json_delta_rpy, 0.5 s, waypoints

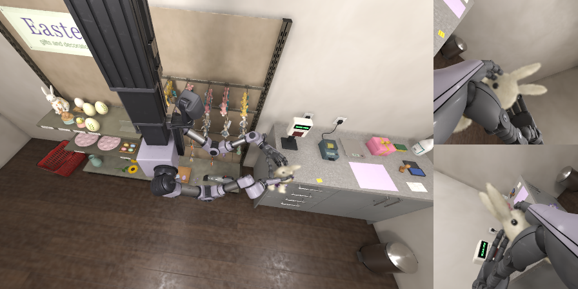R 685 -72 303, 33 94 10, 93 -30 -24, 96, tips 14 -4 124, 30 143 97, 5 154 102, -20 146 96, -44 122 85. L 688 -40 299, -11 -99 9, -96 13 23, 96, tips 15 12 123, 28 -120 114, 5 -126 122, -15 -94 121, -42 -114 94. Base. Camera 264 -577 1194, 5 60 -80, 100 -2 5

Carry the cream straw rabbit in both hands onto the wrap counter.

{"right": {"position": {"x": -0.1, "y": 1.8, "z": 1.4}, "rotation": {"roll": 0.4, "pitch": -0.2, "yaw": 0.5}, "thumb": {"thumb_x": 0.6, "thumb_y": 3.2, "thumb_z": 0.0}, "index": {"index_x": 0.9, "index_y": 0.3, "index_z": 0.7}, "middle": {"middle_x": 0.0, "middle_y": -0.1, "middle_z": 0.5}, "ring": {"ring_x": -0.2, "ring_y": -1.6, "ring_z": 2.1}, "little": {"little_x": -1.2, "little_y": -0.2, "little_z": 0.0}}, "left": {"position": {"x": -0.4, "y": -2.2, "z": -0.2}, "rotation": {"roll": -0.3, "pitch": 0.1, "yaw": -0.5}, "thumb": {"thumb_x": -0.1, "thumb_y": -0.4, "thumb_z": 0.3}, "index": {"index_x": -0.2, "index_y": 0.7, "index_z": 0.8}, "middle": {"middle_x": 0.0, "middle_y": 3.0, "middle_z": 1.5}, "ring": {"ring_x": -0.3, "ring_y": -1.9, "ring_z": -0.3}, "little": {"little_x": -0.4, "little_y": -0.5, "little_z": -0.9}}, "base": {"forward": 19.9, "left": -3.0, "turn_left": 0.2}}
